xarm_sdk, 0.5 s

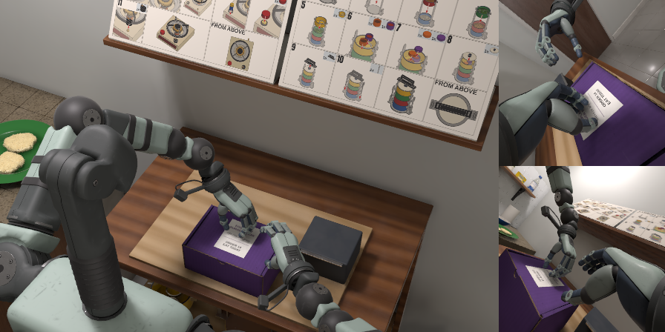R 448 -93 161, 39 62 -68, 60 39 70, 55, tips 12 6 105, 18 74 105, 3 73 105, -10 74 102. L 498 11 112, -5 0 -100, 0 100 0, 27, tips 13 -19 104, 18 -58 105, 3 -59 105, -10 -60 102. Base. Camera -394 -485 1286, 64 33 -69, 45 -89 -1
right.set_servo_cartesian([447.8, -93.3, 161.5, 134.4, -12.6, 135.7])
right.set_gripper_position(583)
right.move_thumb(12.3, 5.6, 104.9)
right.move_index(17.9, 73.6, 105.2)
right.move_middle(3.2, 73.2, 105.4)
right.move_ring(-10.2, 73.9, 102.4)
left.set_servo_cartesian([497.6, 11.4, 112.2, 179.9, -2.9, 179.7])
left.set_gripper_position(284)
left.move_thumb(12.9, -18.9, 104.4)
left.move_index(17.7, -58.1, 105.1)
left.move_middle(3.5, -59.0, 105.1)
left.move_ring(-10.4, -59.5, 102.5)
base.move(0.0, 0.0, 0.0)

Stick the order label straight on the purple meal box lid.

right.set_servo_cartesian([465.9, -178.5, 183.7, 153.6, -1.9, 149.6])
right.set_gripper_position(629)
right.move_thumb(12.4, 3.1, 104.8)
right.move_index(17.9, 75.9, 105.1)
right.move_middle(3.3, 75.7, 105.3)
right.move_ring(-10.2, 76.3, 102.3)
left.set_servo_cartesian([492.8, 10.8, 108.4, 180.0, -3.2, 179.6])
left.set_gripper_position(274)
left.move_thumb(12.9, -20.0, 104.6)
left.move_index(17.7, -58.2, 105.2)
left.move_middle(3.5, -58.9, 104.7)
left.move_ring(-10.5, -59.3, 102.5)
base.move(-0.2, 0.0, 0.0)
